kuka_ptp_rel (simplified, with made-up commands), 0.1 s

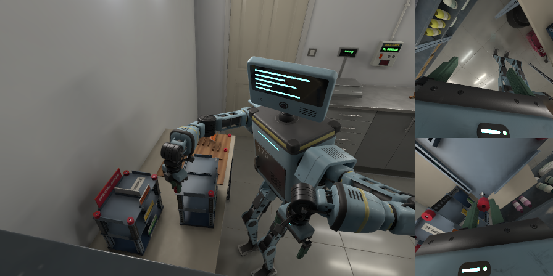R joints 108 -2 -83 45 -91 98 -159, 580 -6 282, 0 0 -100, -45 89 0, 26. L joints 23 109 4 131 113 -88 40, 286 392 317, 0 0 -100, 0 -100 0, 110. Torso joints 498. Base. Camera 694 671 1032, -30 -76 -58, -93 37 0

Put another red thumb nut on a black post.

R: PTP_REL {A1 -0.05, A2 0.41, A3 0.04, A4 0.85, A5 0.04, A6 0.02, A7 0.45}
R: GRIP(0.0)
L: PTP_REL {A1 -0.05, A2 0.03, A3 0.05, A4 0.01, A5 0.02, A6 0.02, A7 0.02}
